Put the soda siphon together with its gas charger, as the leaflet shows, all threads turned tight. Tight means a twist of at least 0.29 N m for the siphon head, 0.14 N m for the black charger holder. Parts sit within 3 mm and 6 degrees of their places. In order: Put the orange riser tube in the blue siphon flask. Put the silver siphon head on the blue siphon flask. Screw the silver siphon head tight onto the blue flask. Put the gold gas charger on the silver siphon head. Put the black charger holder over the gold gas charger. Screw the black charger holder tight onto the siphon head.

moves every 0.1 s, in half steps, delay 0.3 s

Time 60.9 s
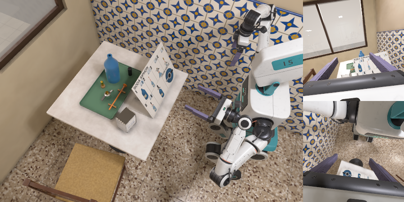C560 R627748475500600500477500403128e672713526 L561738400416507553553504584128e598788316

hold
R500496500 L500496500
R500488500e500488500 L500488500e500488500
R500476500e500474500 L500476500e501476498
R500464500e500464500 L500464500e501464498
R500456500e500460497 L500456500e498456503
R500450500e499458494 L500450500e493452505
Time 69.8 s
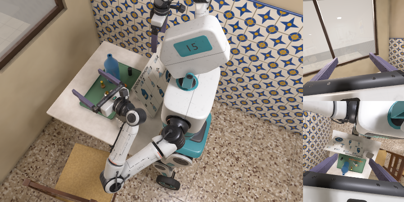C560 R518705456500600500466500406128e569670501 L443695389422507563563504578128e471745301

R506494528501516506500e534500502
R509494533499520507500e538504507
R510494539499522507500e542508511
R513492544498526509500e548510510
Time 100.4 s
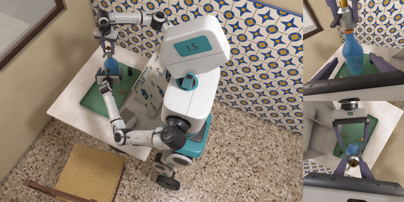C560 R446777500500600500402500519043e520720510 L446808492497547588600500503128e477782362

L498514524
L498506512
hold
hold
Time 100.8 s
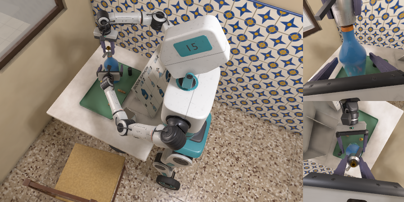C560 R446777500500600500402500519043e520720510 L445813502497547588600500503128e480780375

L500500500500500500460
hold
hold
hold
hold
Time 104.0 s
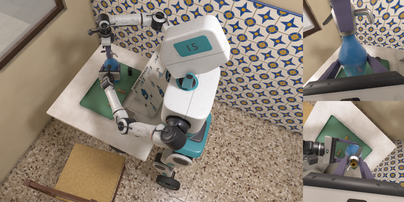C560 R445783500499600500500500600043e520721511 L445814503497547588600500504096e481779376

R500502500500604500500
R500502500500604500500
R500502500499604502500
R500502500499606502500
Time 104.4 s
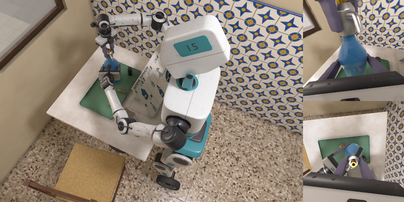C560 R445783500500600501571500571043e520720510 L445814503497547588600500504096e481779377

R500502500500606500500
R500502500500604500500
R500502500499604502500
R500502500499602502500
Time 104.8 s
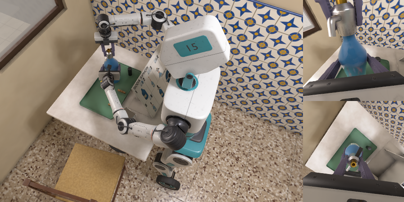C560 R446783500500600501600500499043e520719510 L445814503497547588600500504096e481779377

R500502500500590500500
R500500500500574500500
R500500500500544500500
hold
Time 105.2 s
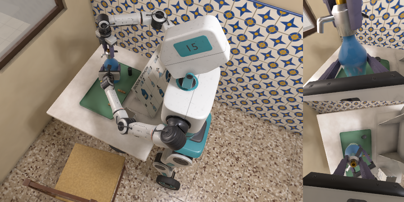C560 R446783500500600500570500429043e520718510 L445814503497547588600500504096e481779377

R500500500500502500500
hold
R500502500500500500540
R500502500500500500540
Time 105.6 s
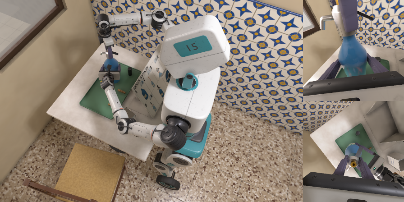C560 R446783500500600500541500409043e520718510 L445814503497547588600500504096e481779377

R500502500500500500540
R500502500500500500540
R500500500500500500540
R500498500500500500540
R500498500500500500540
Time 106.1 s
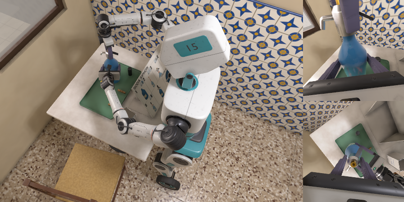C560 R446783500500600500541500409064e520718510 L445814503497547588600500504096e481779377

R500500500500500500540
R500500500502500501528
hold
R500500500500496500500
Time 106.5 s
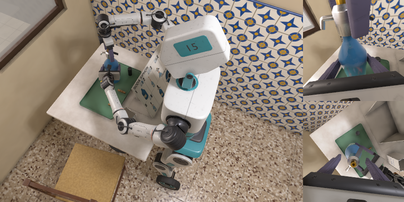C560 R446783500500600500541500409110e520718510 L445814503497547588600500504096e481779377

R500500500500468500500
R500500500500438500500
R500500500500414500500
R500500500500400500500
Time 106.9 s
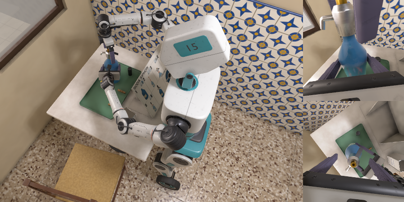C560 R446783500500600501545500411128e520718510 L445814503497547588600500504096e481779377

R500500500500394500500
R500500500500392500500
R500500500501392498500e501500498
R500500500500392500500
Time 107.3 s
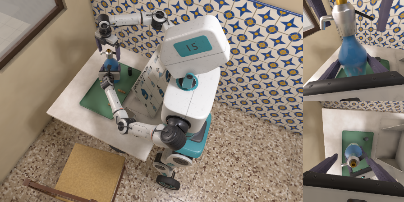C560 R446783500500600500591500458128e520719510 L445814503497547588600500504096e481779377

R498500499500392500500
R500500500502394501500
R498500499502394501500
R500500500500392500500
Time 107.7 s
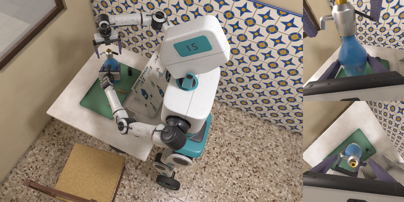C560 R446783500500600500593500538128e520720510 L445814503497547588600500504096e481779377

R501500498500392500500
R500500500500392500500
R500500500500392500500
R500500500500394500500
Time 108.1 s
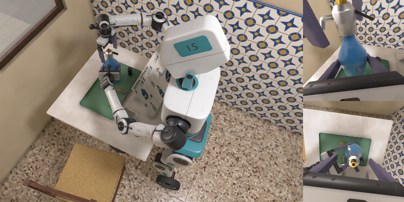C560 R445783500499600500536500593128e520721511 L445814503497547588600500504096e481779377

R500500500500394500500
R500500500500392500500e498498499
R500500500500392500500
R500500500500392500500
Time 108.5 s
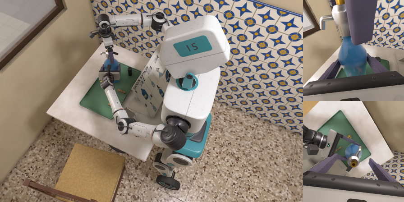C560 R446783500499600500457500590128e520722511 L445814503497547588600500504096e481779376

R500500500500394500500
R500500500502394501500
R500500500502392501500
R500500500501392498500
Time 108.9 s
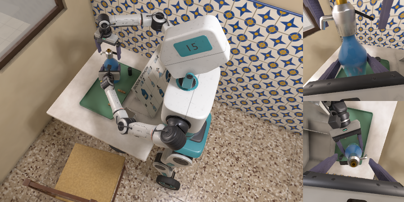C560 R446783500500600499405500530128e520722511 L445814503497547588600500504096e481779377

R500500500501394498500
R500500500500394500500
R502500501500392500500
R500500500500394500500
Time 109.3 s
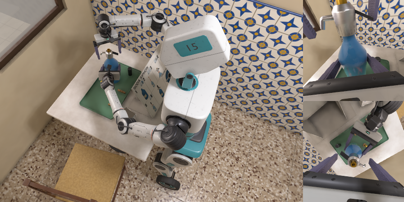C560 R445783500500600500412500452128e520723511 L445814503497547588600500504096e481779377

R500500500500406500500
R500500500502424501500
R500500500502456501500
hold
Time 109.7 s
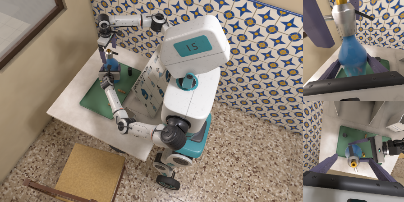C560 R446783500500600500473500404128e520724511 L445814503497547588600500504096e481779377

R500500500501498498500
R500500500501500498460
R500500500500500500460
R500500500500500500460
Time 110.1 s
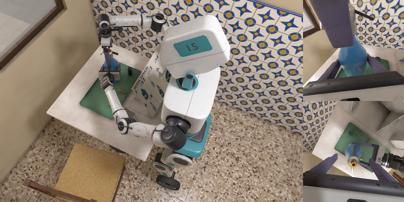C560 R446783500500600500500500400128e520724511 L445814503497547588600500504096e481779377

R500500500500502500460
R501500498500502500460
R500500500500500500460
R500500500500500500460
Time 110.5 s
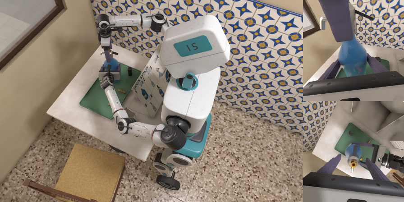C560 R446783500500600501501501400090e519724511 L445814503497547588600500504096e481779377

R500500500500500500460
R500500500500500500460
R500500500500500500460
R500500500500500500460
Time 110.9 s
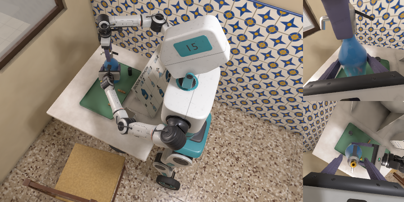C560 R446783500500600501500501400075e519724511 L445814503497547588600500504096e481779377

R500500500500500500460
R500500500500500500460
R500500500500500500490
R500500500500504500490
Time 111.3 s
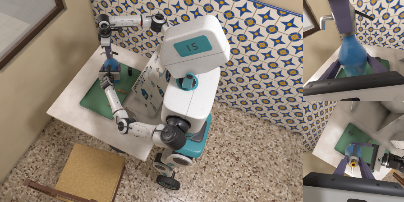C560 R446783500500600500500500400043e519724511 L445814503497547588600500504096e481779377

R500500500500532500490
R500500500500562500500e503492500
R500500500500586500500
R500500500499600502500
R500500500499606502500
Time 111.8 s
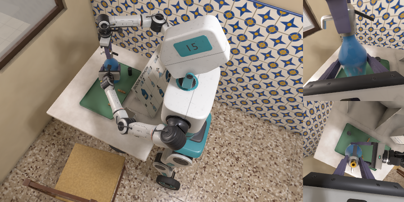C560 R446783500500600500484500401043e519724511 L445814503497547588600500504096e481779377

R500500500499608502500
R500500500499608502500
R500500500499608502500
R500500500499608502500
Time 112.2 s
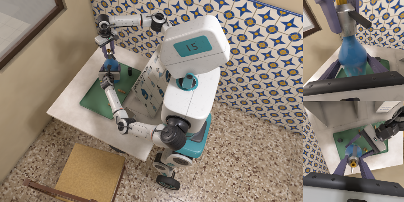C560 R446783500500600500421500439043e520723511 L445814503497547588600500504096e481779376

R500500500499608502500
R500500500499608502500
R500500500499608502500
R500500500500608503500e505490504
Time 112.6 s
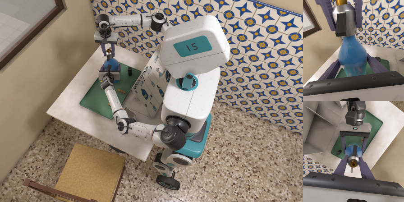C560 R446783500500600500401500516043e520723511 L445814503497547588600500504096e481779376

R500500500502608501500
R500500500500608500500
R502500501500608500500
R502500501502608501500
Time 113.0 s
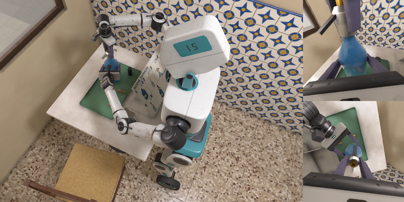C560 R445783500500600500444500583043e520722511 L445814503497547588600500504096e481779376

R502500501500608500500
R500500500500608500500
R500500500500608500500
R500500500500606500500
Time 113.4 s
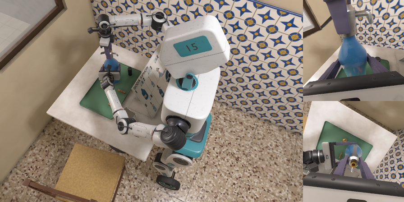C560 R445784500499600500522500598043e520721511 L445814503497547588600500504096e481779376

R501500498500606500500
R501500498500608500500
R500500500500608500500e500490497
R500500500500608500500
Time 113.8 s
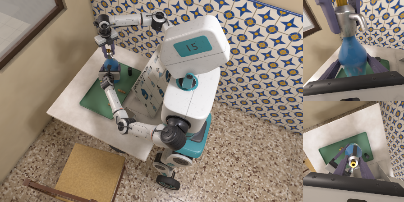C560 R445784500499600500586500551043e520721511 L445814503497547588600500504096e481779376

R500500500500608500500
R500500500500608500500
R500500500500606500500
R500500500500594500500
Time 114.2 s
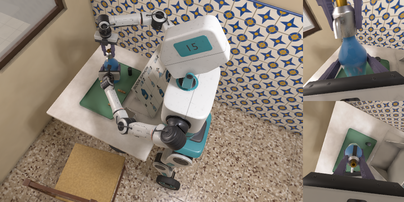C560 R446784500500600501596500473043e520719510 L445814503497547588600500504096e481779377

R500500500500576500500
R500500500500546500500
hold
hold
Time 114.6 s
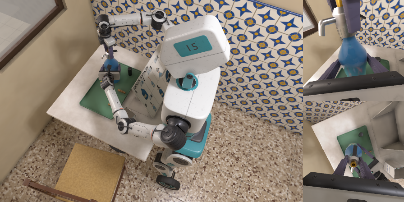C560 R446784500500600501553500415043e520719510 L445814503497547588600500504096e481779377

hold
R500500500500500500540
R500500500500500500540
R500500500500500500540
R500500500500500500540
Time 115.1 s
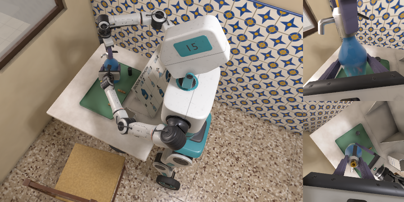C560 R446784500500600501541500409043e520718510 L445814503497547588600500504096e481779377

R500500500500500500540
R500500500500500500540
R500500500500500500540
R500500500500500500530
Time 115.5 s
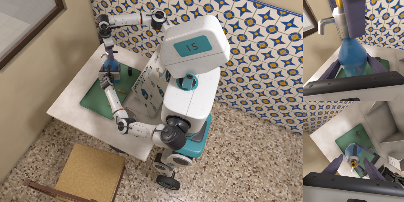C560 R446784500500600501541500409083e520718510 L445814503497547588600500504096e481779377

hold
hold
R501500498500482500500
R501500498500452500500
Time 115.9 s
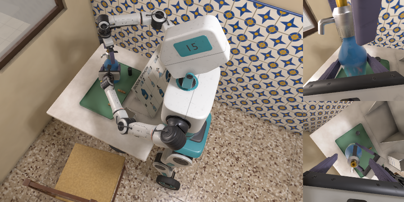C560 R446784500500600501541500409128e520718510 L445814503497547588600500504096e481779377

R500500500500424500500
R500500500500406500500
R500500500500396500500
R500500500500392500500
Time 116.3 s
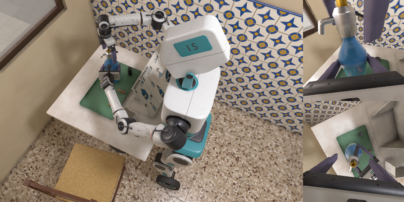C560 R446784500500600501562500421128e520719510 L445814503497547588600500504096e481779377

R500500500500392500500
R500500500500392500500e500498500
R500500500500392500500
R500498500502394501500
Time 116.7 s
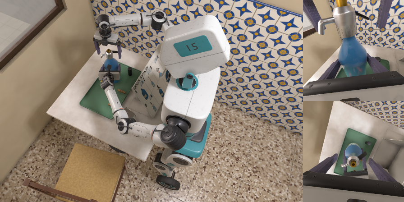C560 R446784500500600500599500488128e520720510 L445814503497547588600500504096e481779377

R500500500500394500500
R500500500500392500500
R498500499500392500500
R500500500500392500500
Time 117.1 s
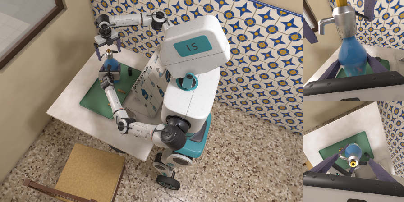C560 R446784500500600501577500564128e520720511 L445814503497547588600500504096e481779377

R500500500500392500500
R500500500500394500500
R500500500500394500500
R500500500500392500500
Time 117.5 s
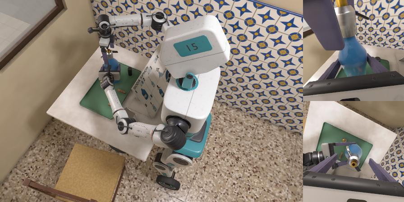C560 R446784500500600500506500600128e520722511 L445814503497547588600500504096e481779377

R500500500500392500500
R500500500500394500500
R500500500500394500500
R500500500500392500500
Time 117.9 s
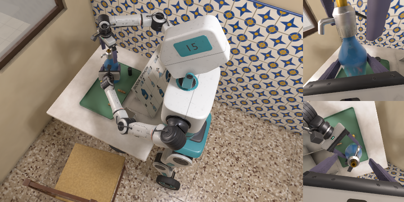C560 R446784500500600500432500573128e520723511 L445814503497547588600500504095e481779377

R500500500500392500500e503496500
R500500500500392500500
R500498500502392501500
R500500500500394500500
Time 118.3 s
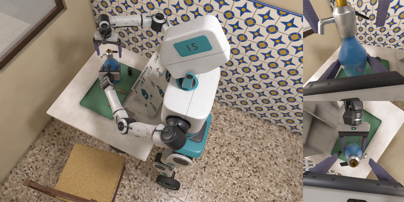C560 R446784500500600499400500501128e520724511 L445814503497547588600500504095e481779377

R500500500501394498500
R500500500501392498500
R500500500500400500500
R500500500500414500500
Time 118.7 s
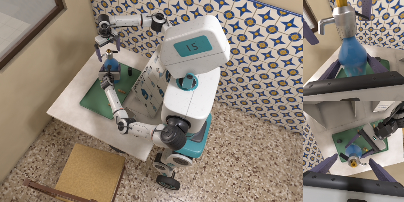C560 R446784500500600499431500428128e520723511 L445814503497547588600500504095e481779377

R500500500502438501500
R500500500500472500500
R500500500500494500500
hold
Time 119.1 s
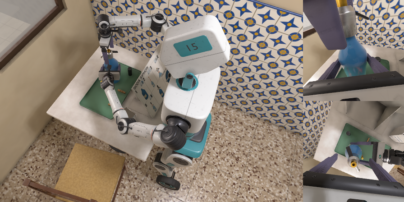C560 R446784500500600500494500400128e519724511 L445814503497547588600500504095e481779376

R500500500500502500460
R502500501500502500460
R500500500500500500460
hold
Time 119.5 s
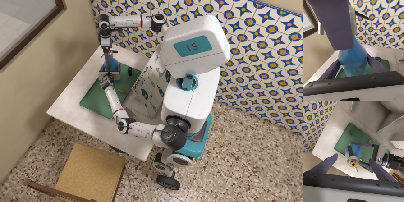C560 R446784500500600500501500400128e519724511 L445814503497547588600500504095e481779376

R500500500500500500460
R500500500500500500460
R500500500500500500460
R500500500500500500460
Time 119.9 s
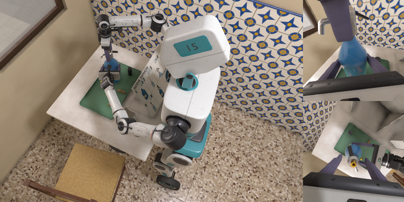C560 R446784500500600500500500400088e519724511 L445814503497547588600500504095e481779377

R500500500500500500460
R500500500500500500460
R500500500500500500490
R500500500500500500490
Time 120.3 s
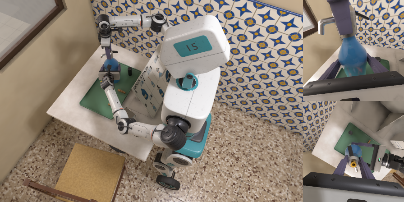C560 R446784500500600500500500400043e519724511 L445814503497547588600500504095e481779377

R500500500500518500490
R500500500500548500500
R500500500500576500500
R500500500500594500500
R500500500500604500500
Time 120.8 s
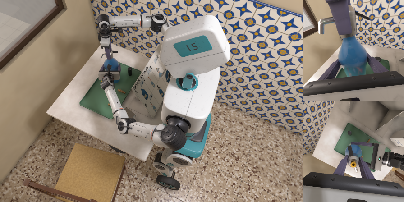C560 R446784500500600500490500400043e519724511 L445814503497547588600500504095e481779377

R500500500500608500500
R500500500500608500500e504492501
R500500500500608500500
R500500500500608500500
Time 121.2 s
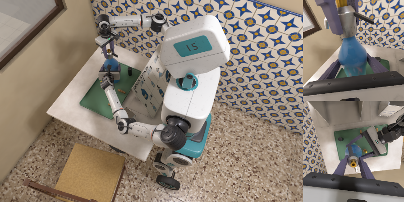C560 R446784500500600500427500432043e519724511 L445814503497547588600500504095e481779377

R500500500500606500500
R500500500500606500500
R500500500500608500500
R500500500500608500500
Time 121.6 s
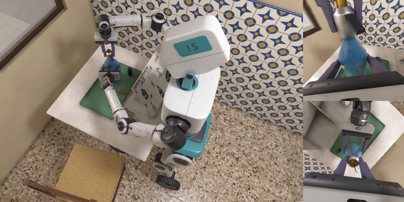C560 R445784500500600500400500506043e520723511 L445814503497547588600500504095e481779376

R500500500500608500500
R500500500500608500500
R500500500500608500500
R500500500500608500500e503490500
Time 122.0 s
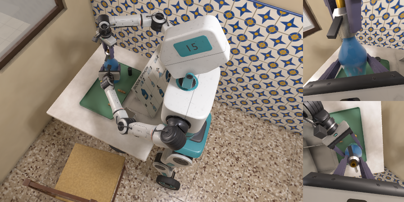C560 R445784500500600500436500577043e520723511 L445814503497547588600500504095e481779376

R500500500500608500500
R500500500500608500500
R500500500500608500500
R500500500500608500500
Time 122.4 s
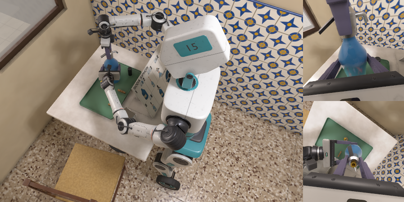C560 R445784500500600500512500599043e520722511 L445814503497547588600500504095e481779377

R500500500500608500500
R500500500500608500500
R500500500500608500500
R500500500500608500500
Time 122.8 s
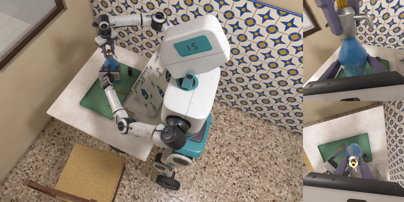C560 R445784500500600500580500559043e520721510 L445814503497547588600500504095e481779377

R500500500500606500500
R500500500500606500500
R500500500500608500500e500490497
R500500500500602500500
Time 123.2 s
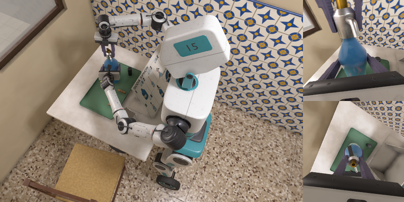C560 R446784500500600500598500482043e520720510 L445814503497547588600500504095e481779377

R500500500500588500500
R500500500500562500500
R500500500500528500500
hold
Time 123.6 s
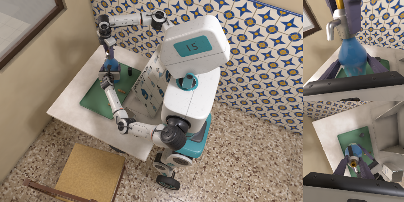C560 R446784500500600500558500419043e520719510 L445814503497547588600500504095e481779377

hold
R500500500500500500540
R500500500500500500540
R500500500500500500540
R500500500500500500540
R500500500500500500540
